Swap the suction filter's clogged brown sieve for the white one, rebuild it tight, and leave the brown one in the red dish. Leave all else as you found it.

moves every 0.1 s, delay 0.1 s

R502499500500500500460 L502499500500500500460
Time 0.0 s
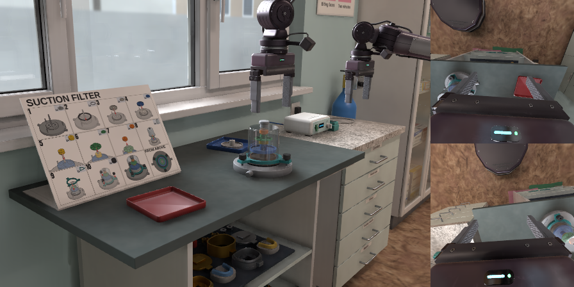C515 R617556611500600500430500429110e702520586 L532546510500600500430500429110e574429468

R506500504500505500460 L502491500500500500460
R512500511500514500460 L502480500500500500460
R520501520500525500500 L502468500500500500460
R528502529500534500500 L503458499500500500460
R533502533500540500460 L502453500500500500460
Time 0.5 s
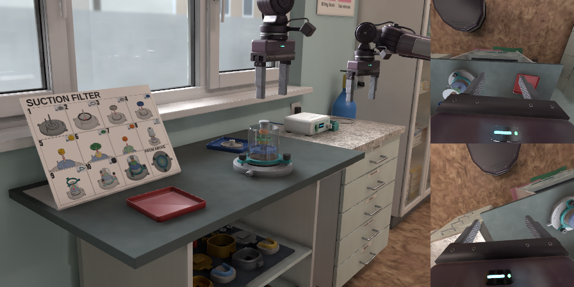C515 R625556619500600500409500458087e708520588 L532533511500600500430500429061e578426463

R535502535500543500460 L502453500500500500469
R535503537501545500460 L502460499
R534503537501545500474 L502470499499500500500
R534503536500545500500 L501482499
R535503536500544500500 L501492499
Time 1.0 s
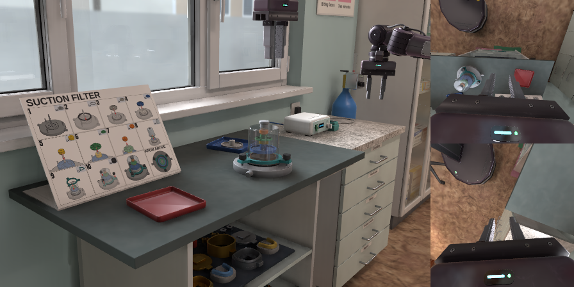C515 R642558637500600500406500534032e716521591 L532515511500600500430500429030e582421460

R535502536500544500500
R535502536500544500500
R535503536500545499500
R535503536500545499500 L502499500
R534502535501542499500
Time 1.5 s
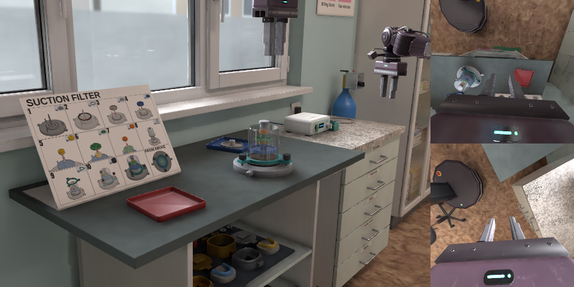C515 R663560659500600499475501597032e721520597 L532514510500600500430500429030e582420460

R531502532501539500500
R526502527500532500500
R519501519500524500500
R512500511501514500500
R506500504501505499500
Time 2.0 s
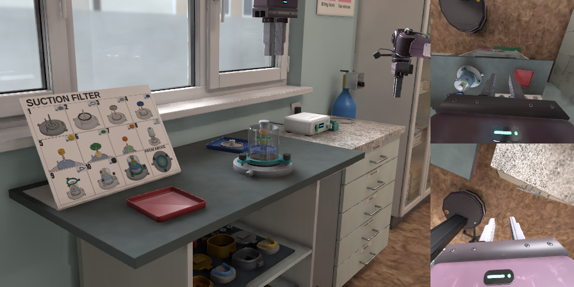C515 R675561672500600500528500596032e722518602 L532514511500600500430500429030e582420460

R502499501500501499500
hold
hold
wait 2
R502500499 L504498499
R503500499
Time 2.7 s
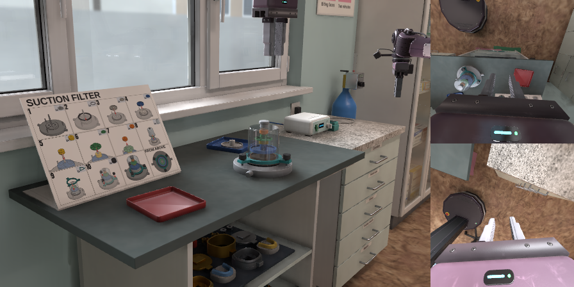C515 R676560672501600500530500596032e722518603 L532514511500600500430500429030e582420460

L503498500
hold
hold
hold
B501503502
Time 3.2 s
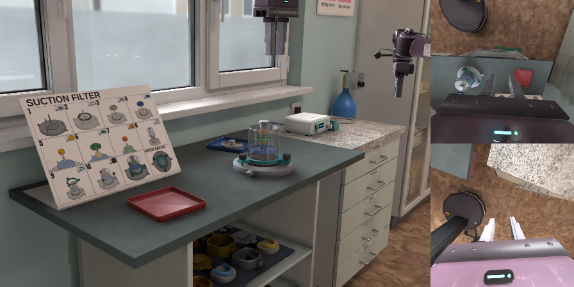C515 R676561672501600500530500596032e722518603 L533514511500600500430500429030e582420459

B503510505
B506518510
B508525514
B510531518
B512537521
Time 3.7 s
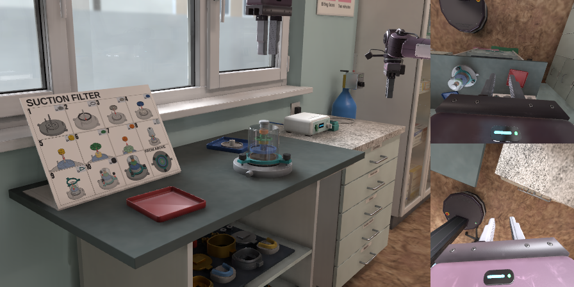C515 R663561668500600500526500597032e713518600 L526513501500600500432500426030e577420453

B514543524
B515548527
B516552529
B517555531
B518557532
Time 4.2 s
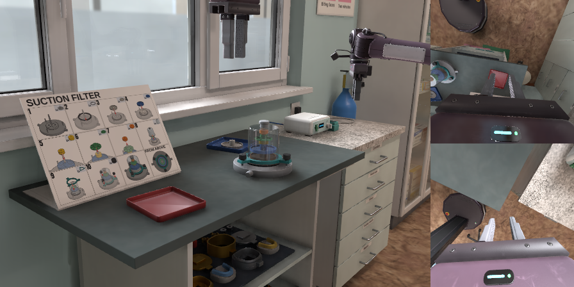C515 R620561648501600500515500599032e676518586 L503513467500600500441500419030e559420423

B518558532
B518558532
B518557533
B517556532
L503498500 B516554530
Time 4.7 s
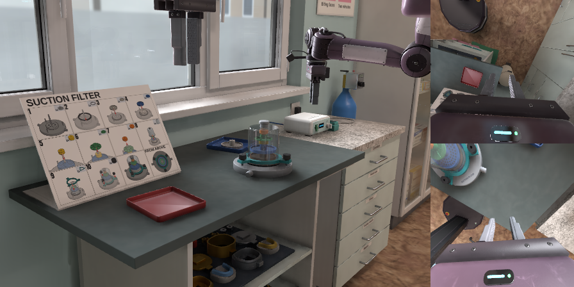C515 R580561624501600500503500600032e647518571 L484514430500600500451500413030e547421397

B516550528
B515545526
B513540522
B511534519
R502500502 B509528516
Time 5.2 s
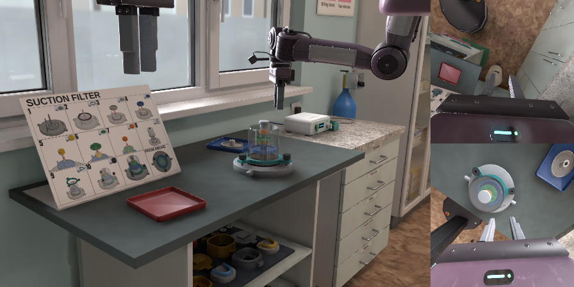C515 R548561599501600500494500600032e618518552 L472514396500600500460500408030e537420369

B507521512
B504514508
B502506504
hold
hold
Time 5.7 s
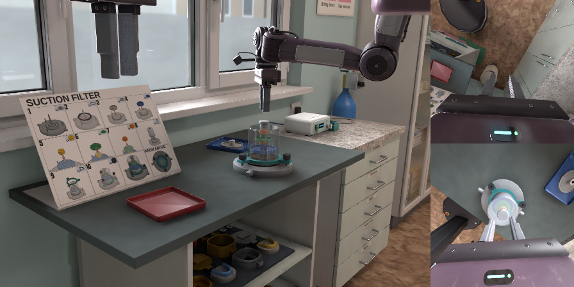C515 R538560590501600500490500600032e608518544 L469514385500600500463500407030e534420357

hold
hold
hold
hold
hold
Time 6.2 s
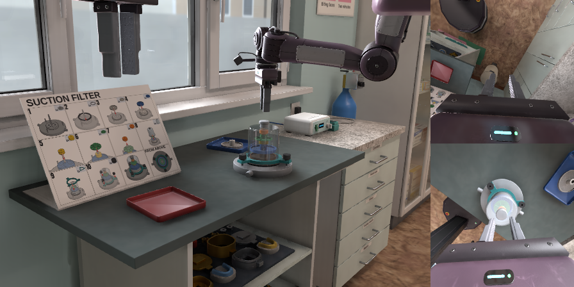C515 R538561590501600500490500600032e608518544 L469514385500600500463500407030e534420358

hold
hold
hold
hold
hold
hold
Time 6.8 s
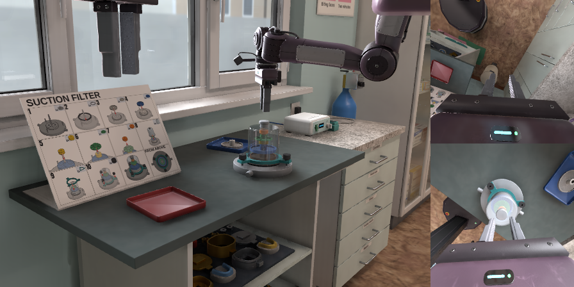C515 R538561590501600500490500600032e608518544 L469513386500600500463500407030e534420358

hold
R510504496500494500500
R520509491500489500500
R526512488500486501500
R528513487500483501500
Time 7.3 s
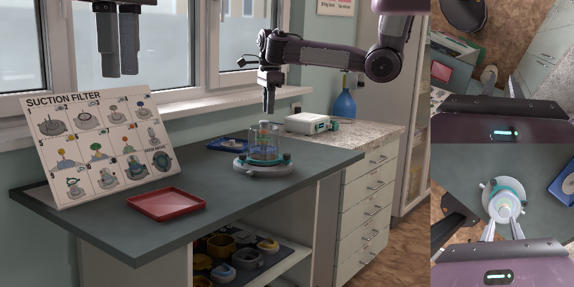C515 R542563588501600500482500598032e611519541 L469514386500600500463500407030e534420358

R529514486500482500500
R529514486500483500500
R528514487499483500500
R525513488499483500500
R515510493500484500500
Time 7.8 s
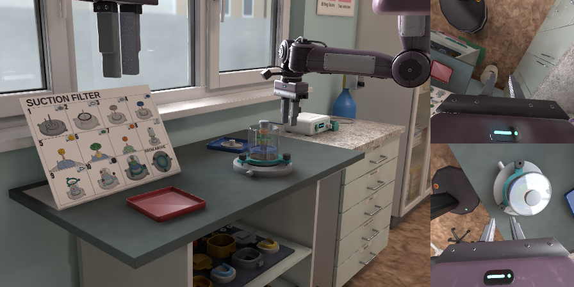C515 R558571579500600500448500585032e625521522 L469514385500600500463500407030e534420358

R504507499500485500500
R496507503500488500500
R492506506500491500500
R495503504500495500500
hold
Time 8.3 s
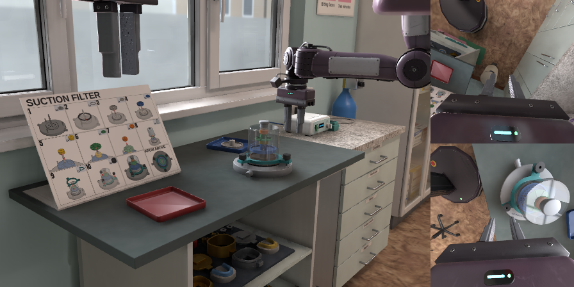C515 R559575579500600500430500571032e622521520 L469514385500600500463500407030e534420358

R502500500
hold
L502500500
R501505501e499505502 L502504501e498504502
R500513501e499514502 L501512501e498512501
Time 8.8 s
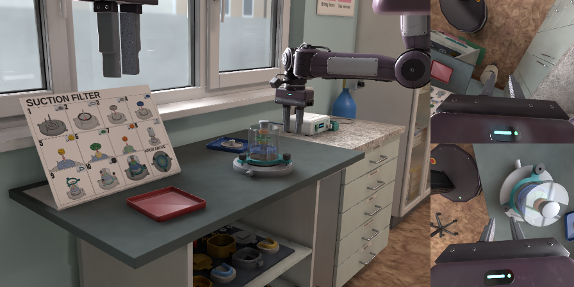C515 R558575579500600500429500570032e622521520 L469514385500600500463500407030e534420358

R501520500e499520501 L501519501e498519501
R501524500e498521499 L502523500e498522501
R501524500e498521499 L502523500e498522501
R501521501e499521501 L502520500e498520501
R502514501e502520504 L502513500e500517501
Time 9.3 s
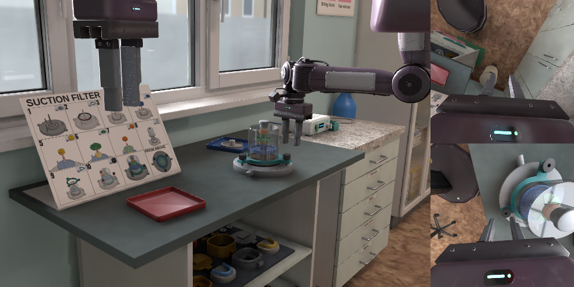C515 R558586579500600500429500570032e621531520 L469525385500600500463500407030e534431358

R502506501 L502505501
hold
hold
hold
L502499500
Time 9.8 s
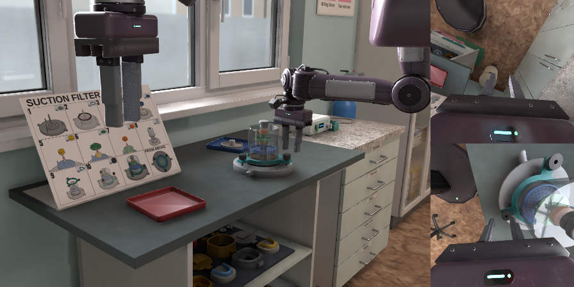C515 R558590579500600500429500570032e622536520 L469529385500600500463500407030e534435358

R500500500500502500500
R500500501500514500500
R500501501500528500500
R499502501500541500500
R499502502500549500500
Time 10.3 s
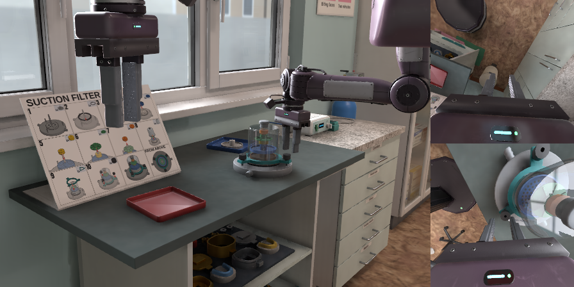C515 R557591579500600500462500593032e621536523 L469528385500600500463500407030e534435358

R498502502500552500500
R498502501500553500500
R498502501500553500500e493501509
R499503501500553500500e494501504
R499502501500551500500e494500501
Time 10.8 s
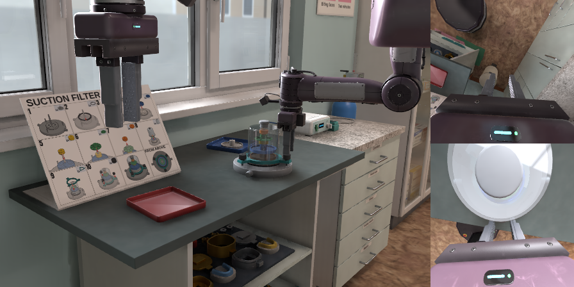C515 R556592580500600500551500586032e618536527 L469529385500600500463500407030e534435358

R498502502500546500500e494500500
R499506501500532500500
R501509500499516500500
R501506500500506500500
hold
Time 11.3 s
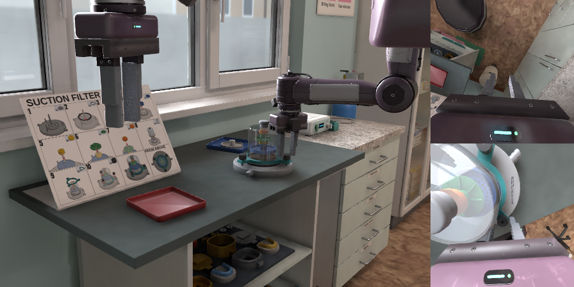C515 R555595580500600500591500540032e613537525 L469529385500600500463500407030e534435358

R501500500500500500500
hold
R501500501500500500480
hold
hold
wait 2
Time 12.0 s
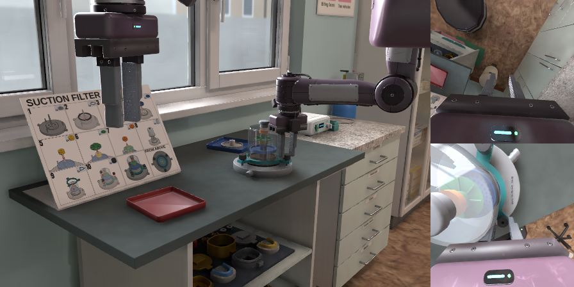C515 R555595580500600500592500540024e613537525 L469529385500600500463500407030e534435358

hold
R501500500499496500500
R501500500499478500500
R501500500500458500500
R501500500500449501500
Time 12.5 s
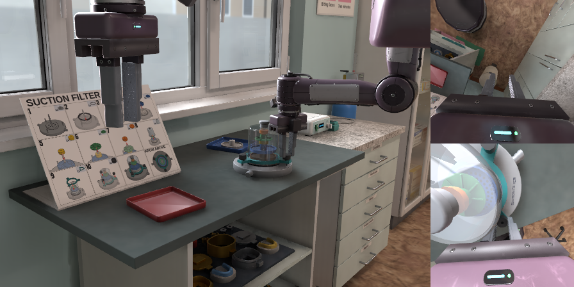C515 R555595580500600500585500553023e614537525 L469529385500600500463500407030e534435358

R501500500500448500500
R501500500500448500500
R501500501500448500500
R501500501500448500500
R501500501500448500500
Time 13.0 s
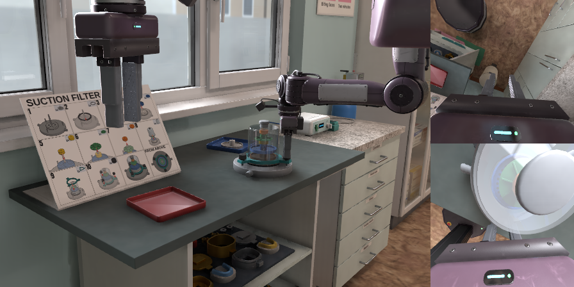C515 R555595580500600500501500600023e617536521 L469529385500600500463500407030e534435358

R501500501499448500500
R501500501499448500500
R501500501500449500500
R501500501500449500500
R500500501499448500500
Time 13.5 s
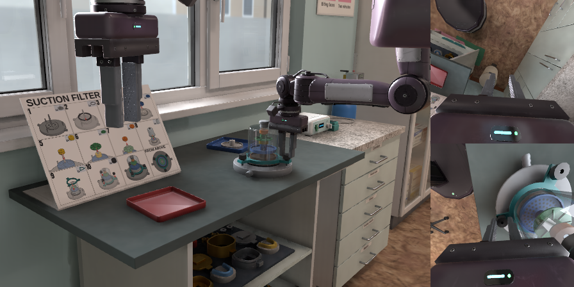C515 R555595580500600501411500546023e619536517 L469529385500600500463500407030e534435358

R500500501499448500500
R500500501500449500500
R500500501500449500500
R500500501500448500500
R500500501500448501500
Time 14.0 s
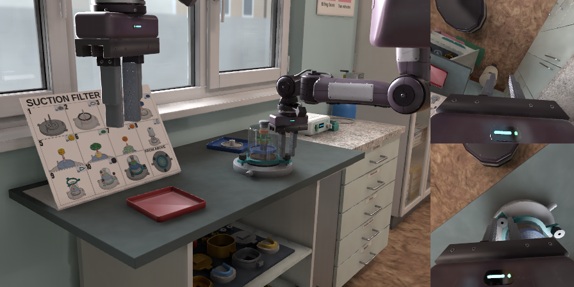C515 R555595580500600500414500449023e618536516 L469528385500600500463500407030e534435358

R500500501500448501500
R500500501500448501500
R500500501499449500500
R500500501499449500500e488500508
R499500501500448501500
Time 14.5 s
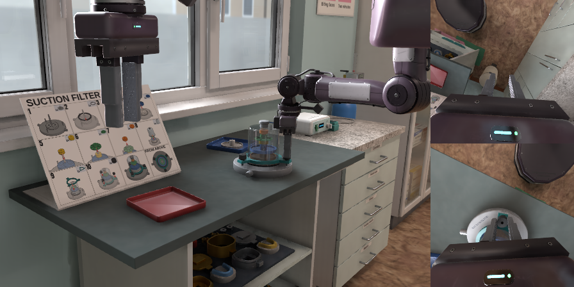C515 R555595580501600500487500401023e616536516 L469528385500600500463500407030e534435358

R499500501500448501500
R499500500499449501500
R499500500499449501500
R500500500500448500500
R500500500500448500500e496501504
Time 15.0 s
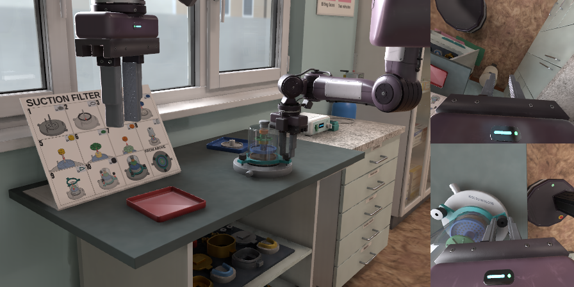C515 R555595580500600500583500444023e610536521 L469528386500600500463500407030e534435358

R500500500499448500500e499501500
R500500500499448500500e498500501
R500500500499449501500e498500501
R500500500499449501500e498500500
R500500500500448500500e499500501
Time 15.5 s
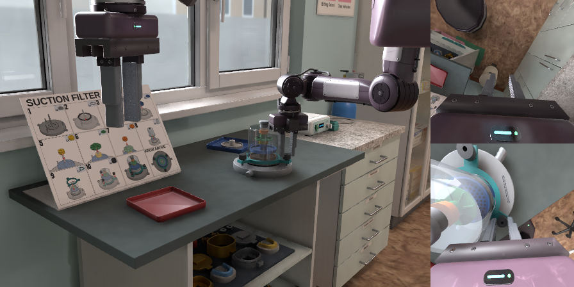C515 R555595580500600500592500540023e609536521 L469529385500600500463500407030e534435358

R500500500500451501500e500501501
R500500500500470501500
hold
hold
R500500500500500500515
